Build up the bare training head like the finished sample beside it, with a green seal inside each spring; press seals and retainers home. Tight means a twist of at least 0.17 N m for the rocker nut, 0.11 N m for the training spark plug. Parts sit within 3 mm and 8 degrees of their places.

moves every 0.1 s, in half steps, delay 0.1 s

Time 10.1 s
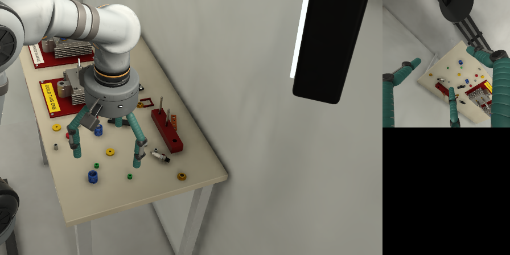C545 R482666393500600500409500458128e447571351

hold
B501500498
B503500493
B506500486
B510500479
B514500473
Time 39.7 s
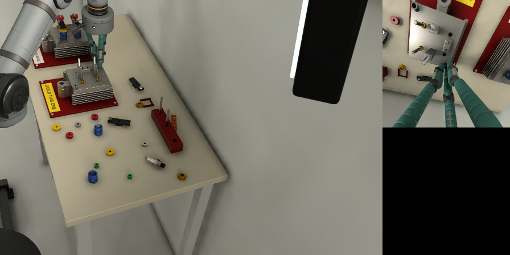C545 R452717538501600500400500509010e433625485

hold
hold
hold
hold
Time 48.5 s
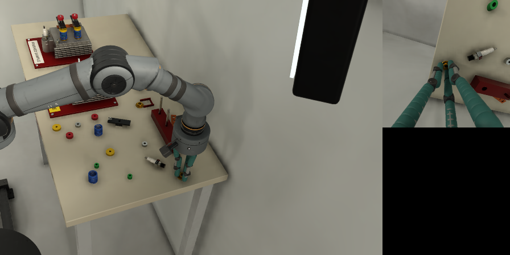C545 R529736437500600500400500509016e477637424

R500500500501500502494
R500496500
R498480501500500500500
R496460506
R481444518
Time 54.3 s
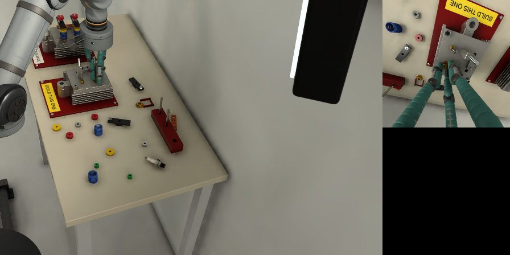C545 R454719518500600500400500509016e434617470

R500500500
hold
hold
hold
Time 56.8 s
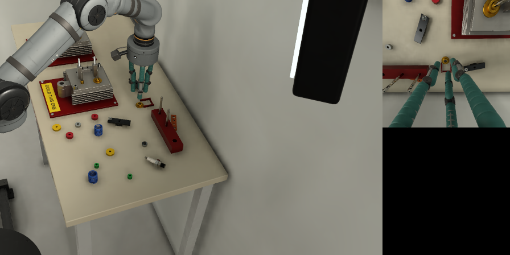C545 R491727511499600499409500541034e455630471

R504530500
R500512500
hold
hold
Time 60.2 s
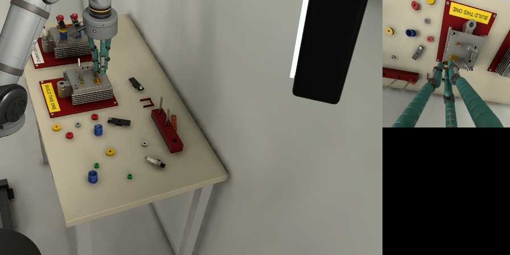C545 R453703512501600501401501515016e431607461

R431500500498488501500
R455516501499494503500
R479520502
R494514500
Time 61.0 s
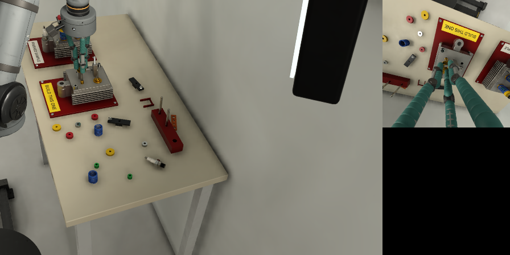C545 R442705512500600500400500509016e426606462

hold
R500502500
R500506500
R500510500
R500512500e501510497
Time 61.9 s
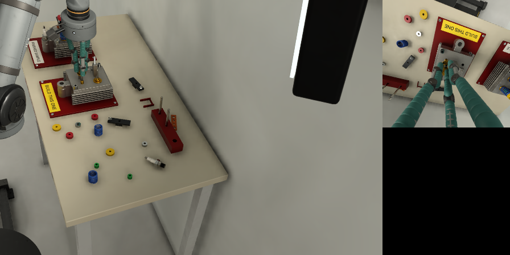C545 R442709512500600500400500509016e427608462

R500512500
R500512500
R500510500
R500512500
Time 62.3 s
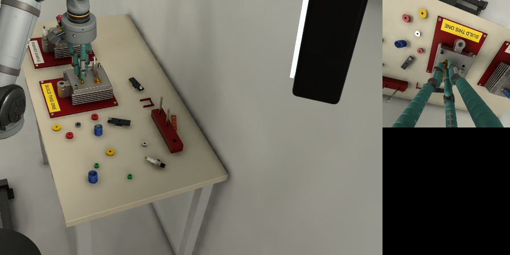C545 R442711512500600500400500509016e427609463

R500512500
R500512500
R500510500
R500510500
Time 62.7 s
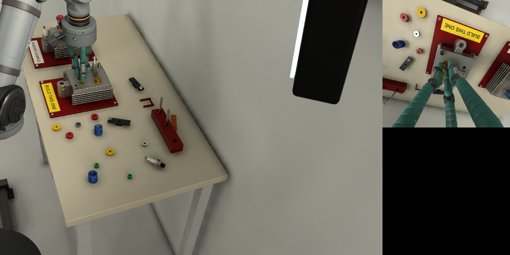C545 R442714512500600500400500509016e427610464

R500512500
R500512500
R500512500
R500510500
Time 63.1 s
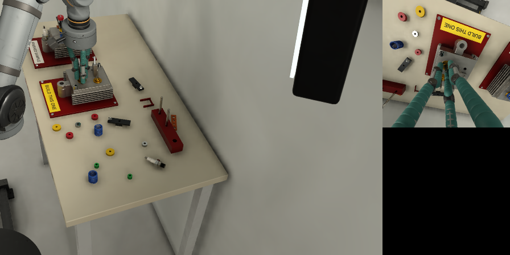C545 R442716512500600500400500509016e428611465

R500510500
R500512500
R500512500
R500508500
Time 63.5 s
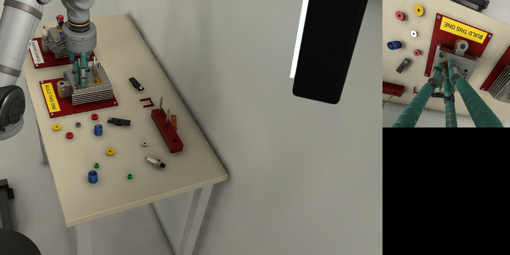C545 R442719512500600500400500509016e428612465

hold
hold
R500500500
hold
hold
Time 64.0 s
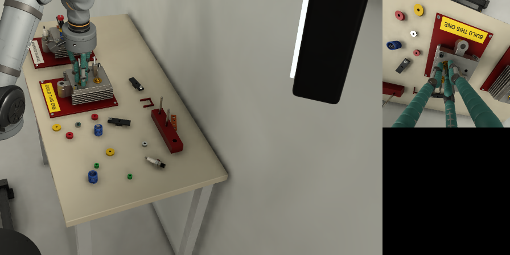C545 R442719512500600500400500509016e428612465

hold
R500500500500500500510
R501500502500500500509
hold
R500500500
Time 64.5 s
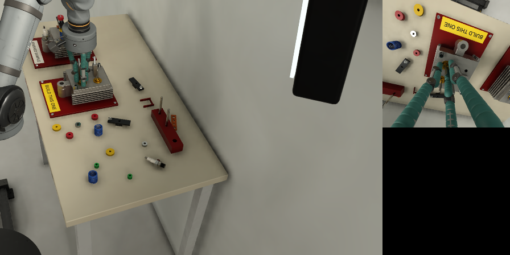C545 R442719512500600500400500509026e428612465

R500498500
R500480500
R501458497
R508438488
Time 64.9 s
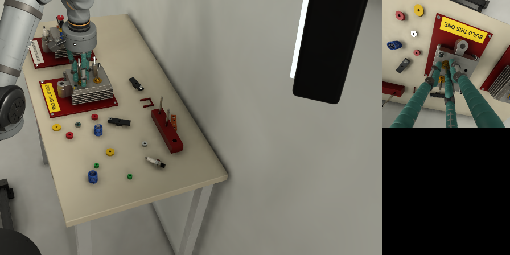C545 R442716512500600500400500509026e427610464

R516430474500500500504
R532444446
R549468418
R558490403
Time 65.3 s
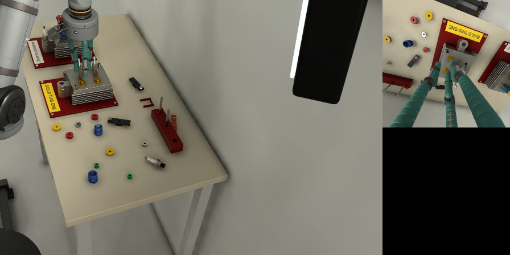C545 R447703504500600500400500509030e428603452

R561502405
R559510405
R557514406
R559520405
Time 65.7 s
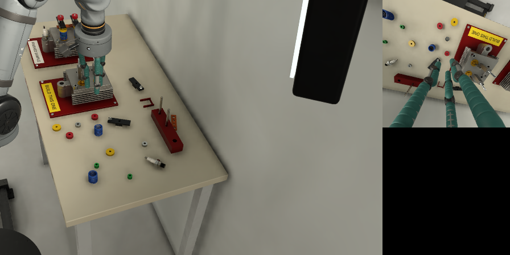C545 R459704483500600500400500509030e432601438

R559524405
R557526406
R556530409
R556534409
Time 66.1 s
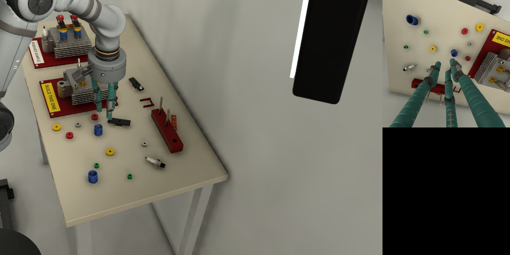C545 R472709463499600500400499509030e438602428

R557538411e532520457
R555542411e535526458
R552546415
R546550426
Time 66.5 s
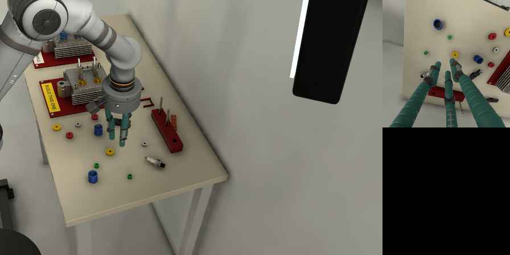C545 R483718443499600500400499509030e446607419

R538552439
R527550459
R514542477
R505524491
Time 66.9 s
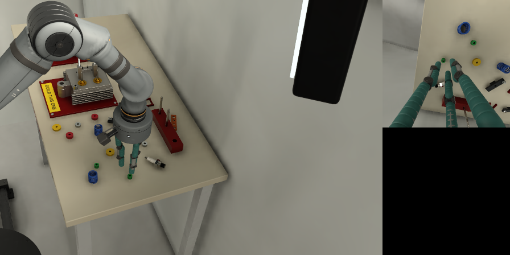C545 R490729432499600500400499509030e453613416

R501508497
hold
hold
R501514502
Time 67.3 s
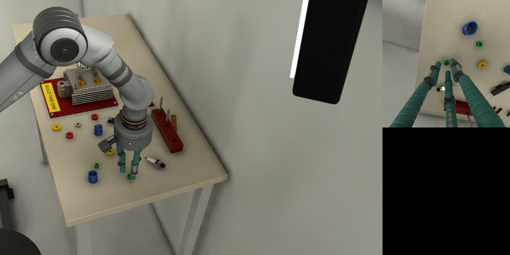C545 R490731431499600500400499509030e454614416

R501526502
R498528501
R500522500
R500514500
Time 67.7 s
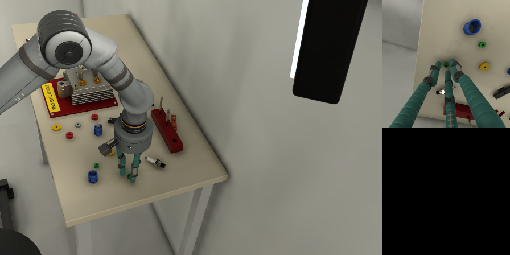C545 R490735432499600500400499509030e456617417

R500504500
hold
R500500500500500500477
R500500500
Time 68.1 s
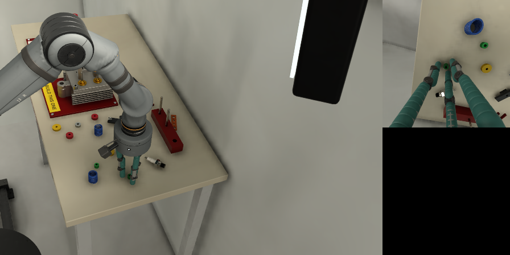C545 R490737432500600500400500509029e456617417

hold
hold
hold
hold
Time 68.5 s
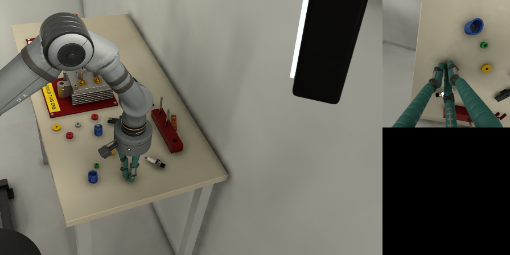C545 R490737432500600500400500509013e456617417

hold
hold
hold
hold
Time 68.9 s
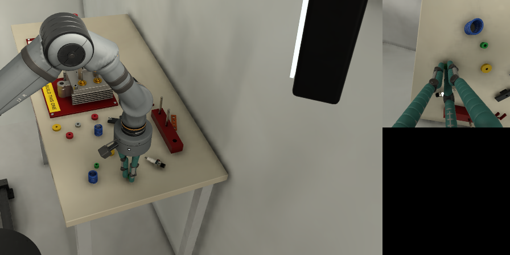C545 R490737432500600500400500509012e456617417

R500496500
R499482503
R498464505
R490448519
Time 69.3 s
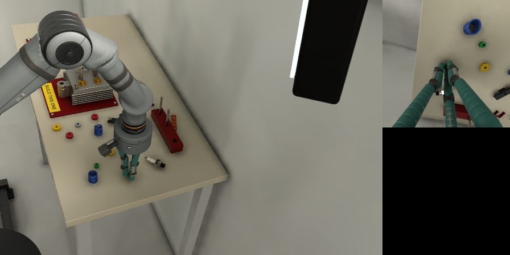C545 R490733432500600500400500509012e454614417

R484440536
R475438557
R468442575
R463448586
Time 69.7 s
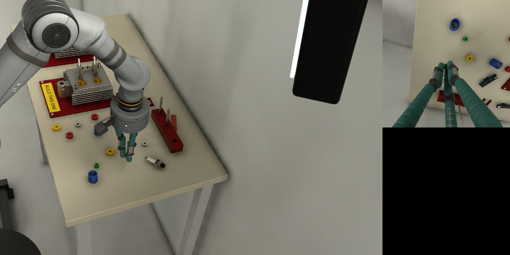C545 R485720443500600500400500509012e447607421

R460456589
R460462589
R461468591
R460470594
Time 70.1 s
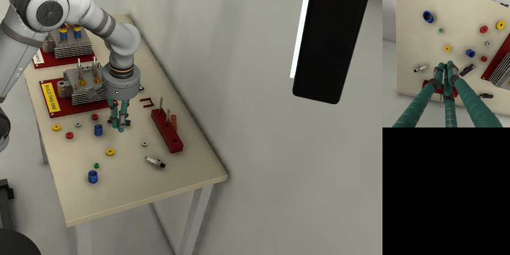C545 R477711463500600500400500509012e441603431

R459474596e482504546
R459476596
R458478594
R459482596
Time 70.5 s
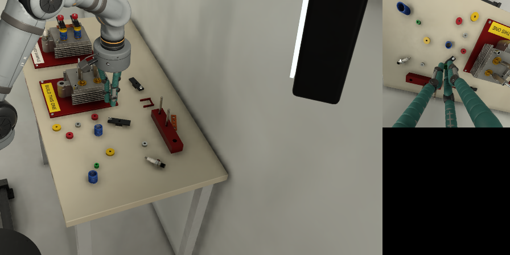C545 R469705483500600499400500509012e437604442

R459486596
R459488596
R460490594
R461494587
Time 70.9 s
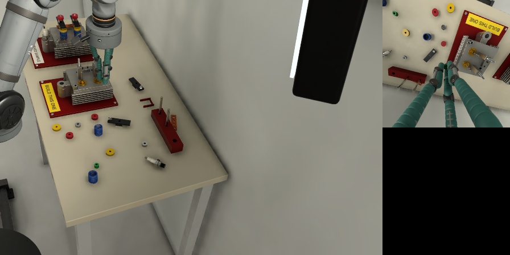C545 R461703501500600499400500509012e435606452

R468500575
R475508557
R483514539
R491514521
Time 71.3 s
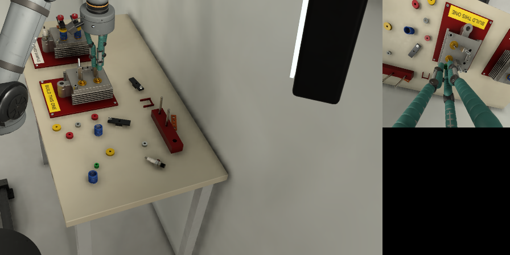C545 R455704516500600499400500509012e433609465

R499510507
R500506500
R499502498
hold
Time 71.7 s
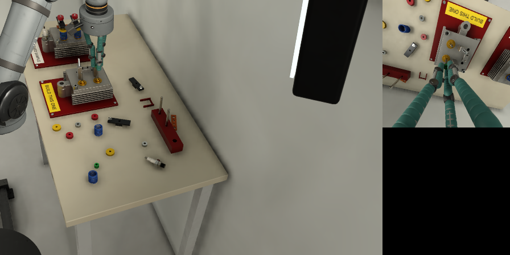C545 R454705518500600500400500509012e433610467

hold
hold
R499504498
R499508498
R499510498
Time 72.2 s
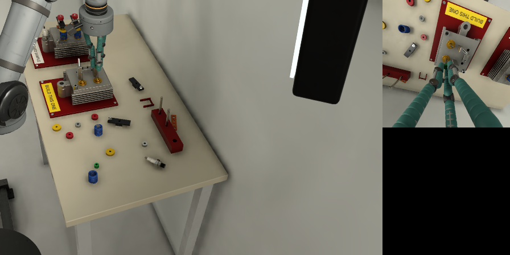C545 R454706518500600500400500509012e433611467

R500510500
R500512500
R500512500
R500510500
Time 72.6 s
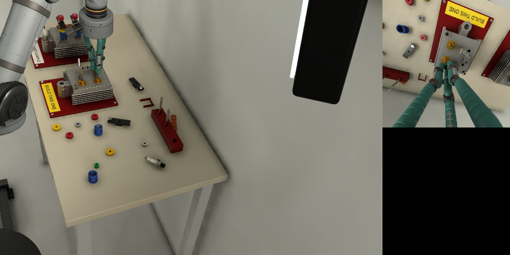C545 R454709518500600500400500509012e433611468

R500510500
R500512500
R500512500
R500512500
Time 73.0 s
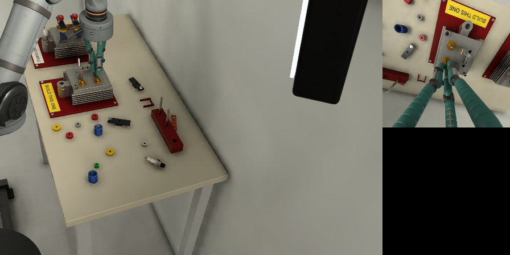C545 R454711518500600500400500509012e433612468

R500512500
R500512500
R500512500
R500512500
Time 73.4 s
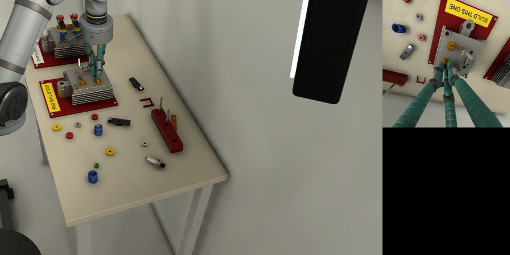C545 R454714518500600500400500509012e434613469

R500512500
R500510500
R500510500
R500512500
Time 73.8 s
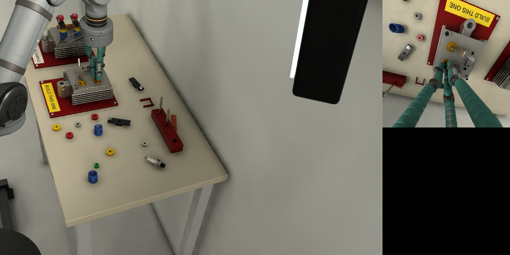C545 R454716518500600500400500509012e434614470

R499514498
R502518499
R500522500
R500526500
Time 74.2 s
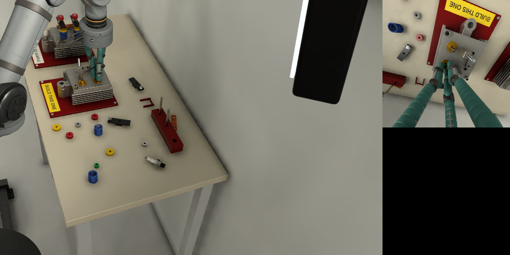C545 R454716518500600501400500509012e434615470

R500532500
hold
R503502501
hold
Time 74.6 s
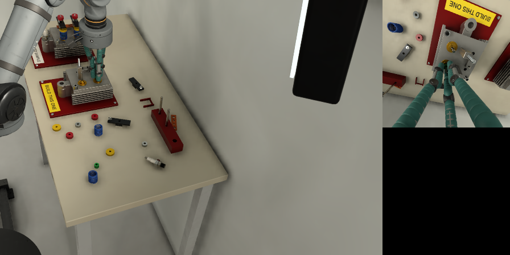C545 R454716518500600501400500509012e434615470

hold
hold
hold
hold
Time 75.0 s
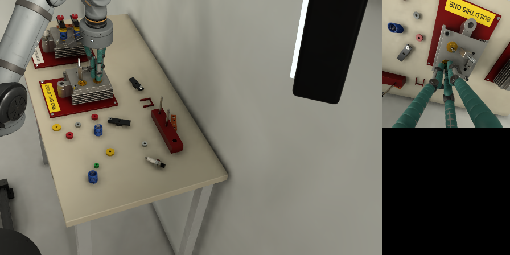C545 R454716518500600500400500509012e434615470

R500502500500500500510
R500502500500500500509
hold
hold
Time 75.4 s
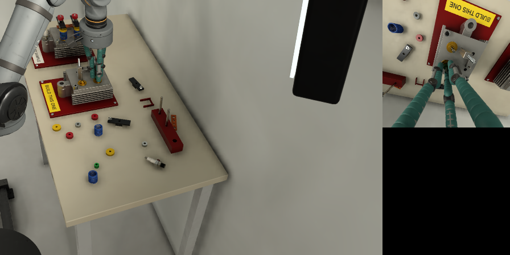C545 R454717518500600500400500509021e434615470

R500488500
R499470498
R502452488
R505442470
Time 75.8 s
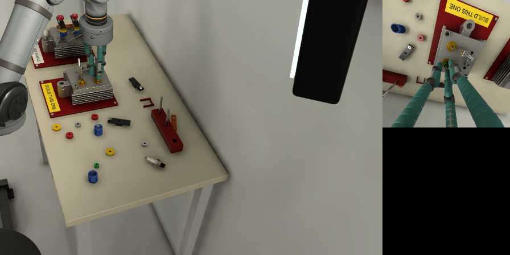C545 R454711517500600500400500509021e433612467

R509446442500500500508
R512462418
R514482402
R516500395
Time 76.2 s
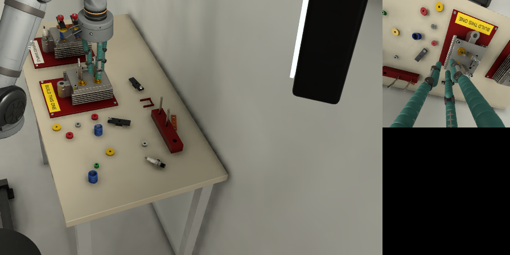C545 R456702501500600501400500509029e432604453

R516512395
R516520395
R515526397
R516530399
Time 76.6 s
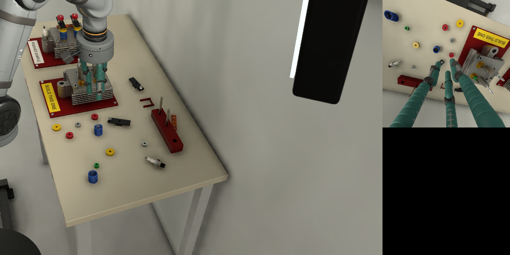C545 R459706481500600501400500509029e432601440

R516536401
R516540401
R515544403
R515550408
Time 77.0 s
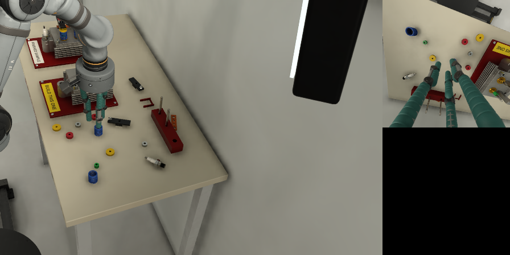C545 R463715457500600500400500509029e433600426

R513554415
R512554426e520524470
R508550445e524524484
R505544464e525524497
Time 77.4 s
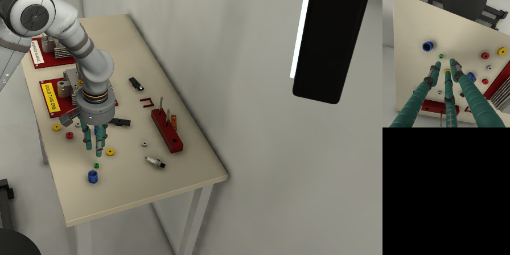C545 R465726441499600500400499509029e438604421

R504534483
R502518495
hold
hold
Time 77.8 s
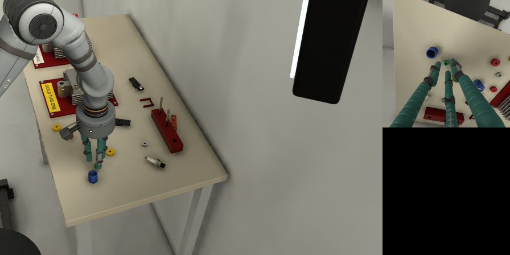C545 R465731439499600500400499509029e441606421

hold
R500512500
R500524500
R500526500
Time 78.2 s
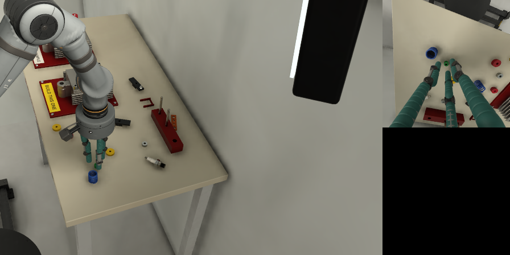C545 R465733439499600500400499509029e442608422

R500522500
R500512500
R500504500
hold
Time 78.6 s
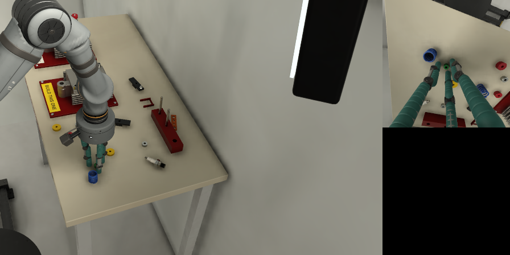C545 R465736439500600500400500509029e444610423

R500500500500500500477
hold
hold
hold
hold
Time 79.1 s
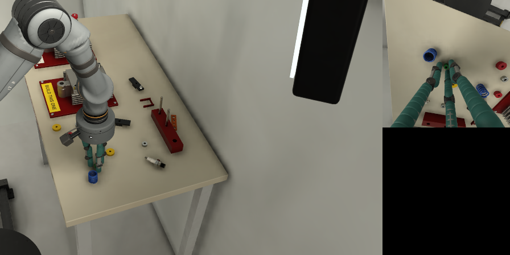C545 R465736439500600500400500509014e444610423

hold
hold
hold
hold
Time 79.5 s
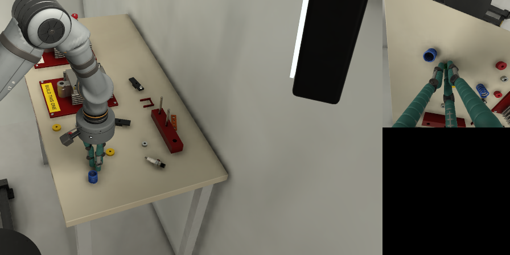C545 R465736439500600500400500509012e444610423

hold
R498496501
R499480503
R497460508
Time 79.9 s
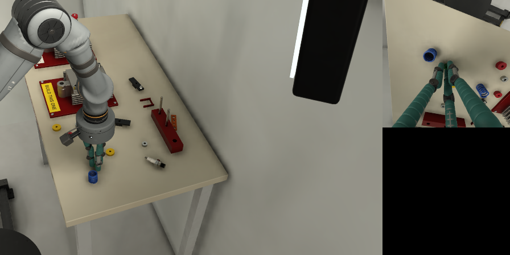C545 R465736439500600500400500509012e443609423

R492442523
R485434543
R479434566
R473440584
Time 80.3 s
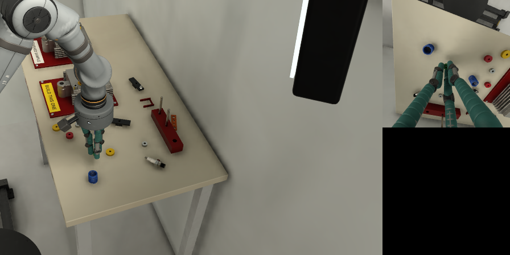C545 R463723445500600500400500509012e435601423

R469448594
R467454600
R466460604
R466464604
